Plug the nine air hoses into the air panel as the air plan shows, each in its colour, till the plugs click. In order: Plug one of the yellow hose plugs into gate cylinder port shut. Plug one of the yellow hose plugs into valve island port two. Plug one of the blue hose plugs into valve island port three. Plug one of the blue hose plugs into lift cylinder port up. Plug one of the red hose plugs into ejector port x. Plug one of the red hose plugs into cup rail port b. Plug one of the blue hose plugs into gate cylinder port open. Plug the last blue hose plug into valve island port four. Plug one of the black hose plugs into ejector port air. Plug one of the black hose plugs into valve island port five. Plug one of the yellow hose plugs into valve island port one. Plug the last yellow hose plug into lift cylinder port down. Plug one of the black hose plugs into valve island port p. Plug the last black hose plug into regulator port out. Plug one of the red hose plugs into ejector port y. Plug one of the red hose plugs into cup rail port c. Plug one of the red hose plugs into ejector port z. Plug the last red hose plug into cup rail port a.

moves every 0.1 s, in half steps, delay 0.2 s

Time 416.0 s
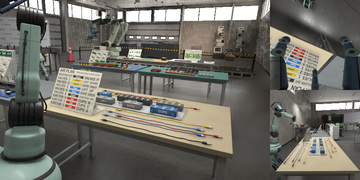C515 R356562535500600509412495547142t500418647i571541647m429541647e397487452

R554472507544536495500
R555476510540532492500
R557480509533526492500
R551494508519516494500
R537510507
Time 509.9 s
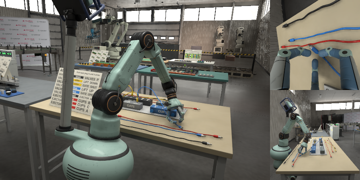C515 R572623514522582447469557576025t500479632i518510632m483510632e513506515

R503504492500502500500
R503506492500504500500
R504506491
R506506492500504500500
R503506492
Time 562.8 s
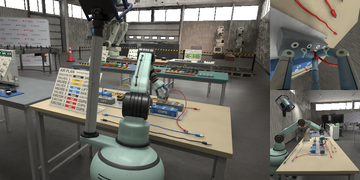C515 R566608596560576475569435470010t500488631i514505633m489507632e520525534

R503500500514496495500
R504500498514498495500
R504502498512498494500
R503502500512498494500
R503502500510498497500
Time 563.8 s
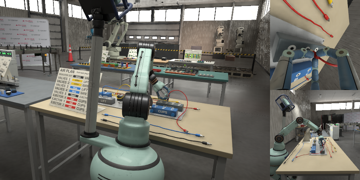C515 R567610596566575488566436462010t500488631i514505633m488507633e519518529

R500506500
R500498500
hold
Ri489500493
hold
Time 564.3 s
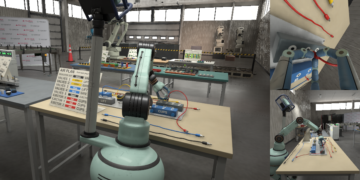C515 R567610596566575488566436462011t500488631i513505633m487507633e519518529

hold
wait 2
R499502502t500503498i487499491m512493491
R496502502i486499491
R495504504m513493490
R496506502i486499491m512494491
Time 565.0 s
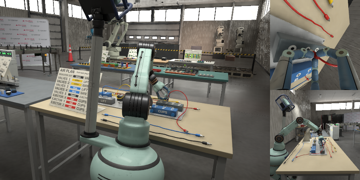C515 R567610596566575488566436462010t500489631i513505633m487507633e519519529

R499508502
R499510502i485499491
R500510500t500501500
R500512500
R500512500
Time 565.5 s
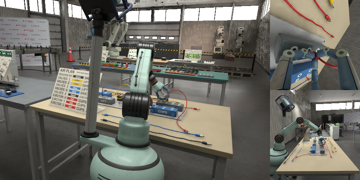C515 R566611596566574488566435462010t500490630i512506633m487507633e519519530

R500510500
R500512500t500500501m513493491
hold
R502500501
hold
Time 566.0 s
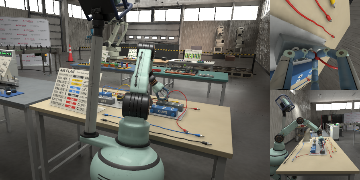C515 R566612596566574488566435462010t500491630i512507633m487507633e519520530

hold
R500502500m514494490
hold
hold
Ri488496491m513494491
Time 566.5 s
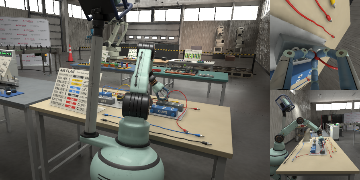C515 R566612596566575488566436462010t500490630i512507633m486507633e519520530

Ri494499496m506497496
Rt500499500i501500500m499500500
Rt500497500i502501500m498501500
Rt500495500i504503500m496503500
Rt500492501i506504500m495504500
Rt500493502
Ri503502500m499501500
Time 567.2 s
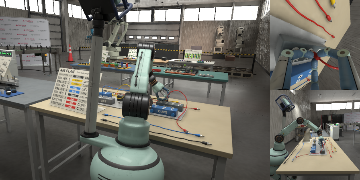C515 R567612596566575488566436462019t500485630i515509632m483509633e519520530

Rt500497502
Rt500497501
Rt500497502
R500502500502500514500t500496502
R503500500505500534500
R506498499507500545500
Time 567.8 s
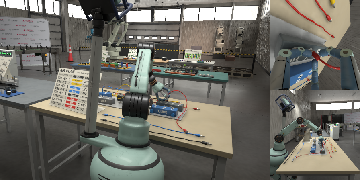C515 R566612596565575489567437462024t500482632i518511633m482510633e519519529

R504496498508500547500t500499500
R504496498508500547500t500501499
R506496499509500549500
R506496499509500549500
R506496499509500549500t500501500
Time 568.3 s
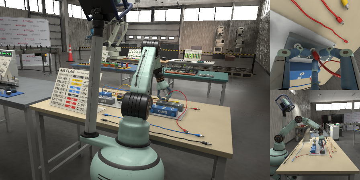C515 R566612596529596494586471459026t500478633i518511633m482510633e528515524

R504498498507500535500
hold
R500500500
hold
Rt500502500i498499500m503499500
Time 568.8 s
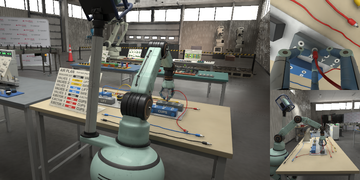C515 R566611596501600500591499458026t500479633i518511633m482510633e535516522

Rt500505500i496497500m505498500
hold
Rt500504500i496497500m505497500
Rt500504500i496498500m505497500
Rt500504500i496498500m505497499
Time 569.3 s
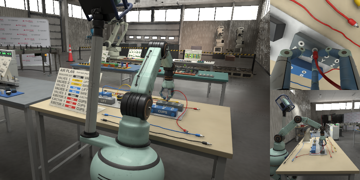C515 R566611596500600500591499458017t500484633i515508633m486508633e535516522

Rt500504500i498499500m501500499
Rt500500499i498499499m502499498
Rt500505496i491495493m510494493
Rt500509492i485492488m516491488
Rm515492489
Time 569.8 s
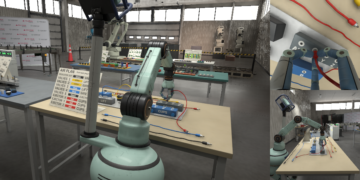C515 R566611596501600500591499458012t500487633i513507633m488507633e535516522

Rt500509494i487493490
hold
R499502502
R499508502
R499512502t500510493i485493489m515492488
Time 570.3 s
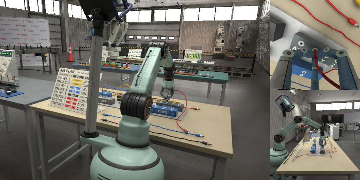C515 R566612596501600500591499458009t500488632i512506632m489506632e535516522

R500516500t500511492i484492487m517491486
R500520500t500512492i482491486m519490485
R500522500t500512492
R499526502
R499528502i482490486m519489485
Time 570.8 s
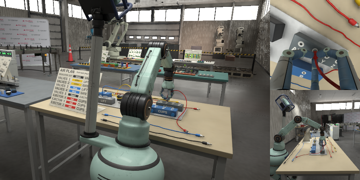C515 R566612596501600500591499458009t500488631i512506631m489506632e535516523

R500522503
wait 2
R500520503t500508495i488493492m513493491
R500518500t500502499i497498498m504498498
R500516500t500498500i501501500m499500500
R500512500t500496500i503502500m497502500
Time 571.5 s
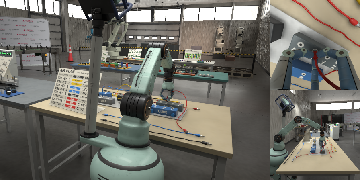C515 R566613596501600500591499458009t500488631i512506631m489506632e535517523

R500504500t500493501i506503501m493504501
R500494500t500488501i510506501m490507500
R500478500t500491501i507504501
R500460500t500495501i504503501m495503501
R500440500m499500501
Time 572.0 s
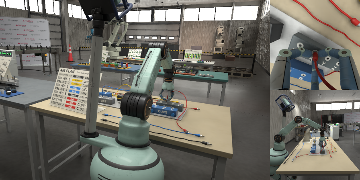C515 R566614596501600500591499458028t500478632i519511632m481511632e535516522

R500420500
R501400496500494503500
R502386487499486504500
R503388465501468508500
R505396442502448514500
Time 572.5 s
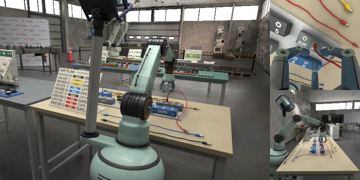C515 R566592595500600500592501461033t500475633i521512633m479512633e533510517

R509422415501438518500
R512454402499434519500
R512476395497430518500
R510492398494432518500
R510500398491430519500
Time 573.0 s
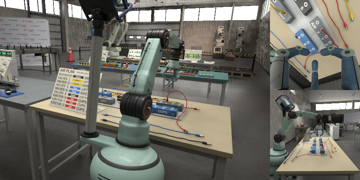C515 R568571575487599498598514512033t500476633i521512633m479512633e532499501

R509502403490432517500
R508502407487432515500
R508504407485432514500
R508506404483432513500
R509510405481432509500
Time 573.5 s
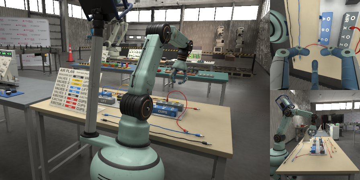C515 R570571548479595479568530567033t500476633i521512633m479512633e531494494

R508522404480430508500
R508538407481430506500
R510560411479430502500
R510580421480432500500
R510600435481434499500
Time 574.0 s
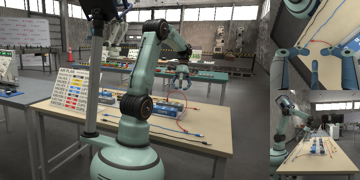C515 R573577522493589455514546588033t500476633i521512633m479512633e525490487

R510614448484442495500
R509618460490464497500
R509618464496484499500
R510600470
R508582476501498498500
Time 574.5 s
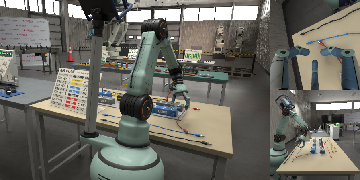C515 R577605506518582445475558578033t500476633i521512633m479512633e529494493

R506562482
R502542487
R502522494
hold
hold
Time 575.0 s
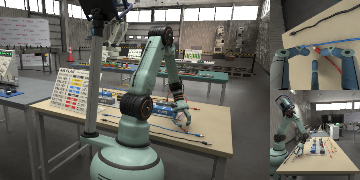C515 R578623501519582445474558577033t500476633i521512633m479512633e535499500

hold
R500502497500502500500t500502499i498499499m503499499
R501504496500506500500t500507497i492495495m509495495
R501506496500508500500t500503499i496498498m504498498
R498508496502508501500t500507497i491495495m509495495
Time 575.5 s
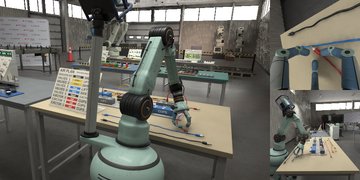C515 R578624500518582445476558578028t500478632i519511631m481511632e536499500

R498508496502510501500t500500501i499500501m501499501
R499508494500510500500t500504499i494497498m506497498
R499508494500510500500t500496503i505503504m494503504
R499508494500510500500
R499506494500508500500
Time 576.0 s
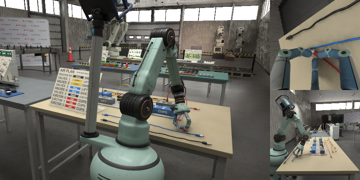C515 R578626499513582444482557580015t500482631i513508629m488507629e538501501

R499506494500508500500
R502506497
R504504501499498502500
R506500505499492502500
R506500505500488500500
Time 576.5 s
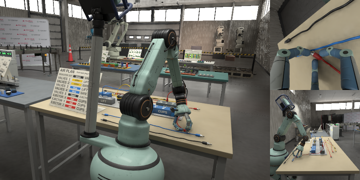C515 R578627498510582443486557581026t500478633i518511632m482510633e540502501

R508500503501488498500
R508500503500490500500
R505500504500492500500
R500504500
R497506498
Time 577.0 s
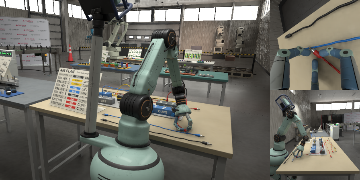C515 R580627499515582445478557579027t500478633i518511632m481510633e539502502

R498506499
R500508500
R500508500
R500500500m500501500
hold
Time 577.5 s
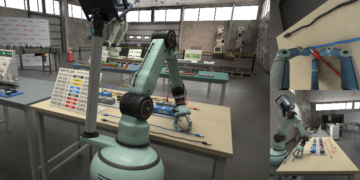C515 R580629499516582445478557579026t500478633i518509632m481509632e539502502

hold
Ri501501501
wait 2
R498498499
R495498496500502500500
R494498498500510500500
R494500498500518500500
R497502498500514500500
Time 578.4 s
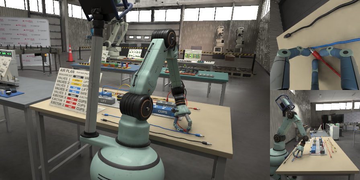C515 R579628498515582445479557579027t500478633i519511633m482511632e539502502

R498502499
hold
hold
Rt500505500i495497500m504498500
R500502500
Rt500505500m504497500
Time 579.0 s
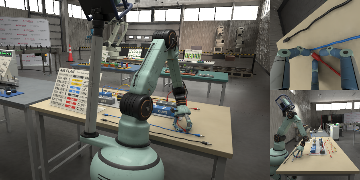C515 R578628498510582444486557581027t500478633i519511633m482511632e540502502

Rt500504500i495497500m504497500
Rt500499500i495498500m504497500
R500502500t500499500i499500500m501500500
Rt500501498i497499497m503499497
Rt500504497i495498495m506498496
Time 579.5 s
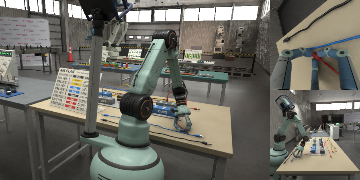C515 R578629498510582444486557581015t500484633i513507634m486507633e540502502

Rt500505497i494497495
Ri493497496m507497496
R500502500m508497495
Rt500503499
hold
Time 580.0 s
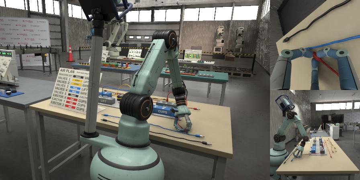C515 R578629498510582444486557581013t500486631i513506632m486507632e540503502

hold
hold
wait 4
Ri492498496
hold
hold
